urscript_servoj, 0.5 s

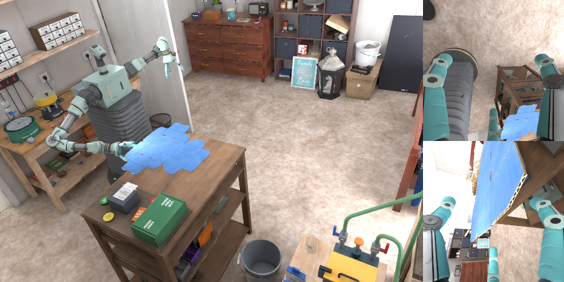R joints -13 67 -13 120 -155 4 44, 474 -302 831, 83 51 -22, -30 8 -95, 136, tips 0 -77 147, 65 37 148, -65 38 147. L joints 128 84 -92 129 -123 138 29, 317 403 1036, 18 0 -98, 82 56 15, 142, tips 0 82 147, 71 -41 147, -71 -41 147. Torso joints 275. Base. Camera 1910 -1314 2053, -49 63 -60, 84 53 -13
servoj([-0.2229, 1.1732, -0.2314, 2.0981, -2.7086, 0.0639, 0.7627]) # right
rq_move(12) # right
set_thumb([0.000, -0.077, 0.147]) # right
set_index([0.065, 0.037, 0.148]) # right
set_middle([-0.065, 0.038, 0.147]) # right
servoj([2.2417, 1.4686, -1.6135, 2.2440, -2.1523, 2.4011, 0.5066]) # left
rq_move(0) # left
set_thumb([0.000, 0.082, 0.147]) # left
set_index([0.071, -0.041, 0.147]) # left
set_middle([-0.071, -0.041, 0.147]) # left
set_torso([0.275])
set_base([0.000, 0.000, 0.0000])

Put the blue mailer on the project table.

servoj([-0.4554, 1.0778, 0.1401, 2.3461, -2.5757, 0.4539, 0.4549]) # right
rq_move(0) # right
set_thumb([0.000, -0.083, 0.146]) # right
set_index([0.071, 0.041, 0.147]) # right
set_middle([-0.071, 0.041, 0.146]) # right
servoj([2.0891, 1.3573, -1.6090, 2.0936, -1.9695, 2.1082, 0.7133]) # left
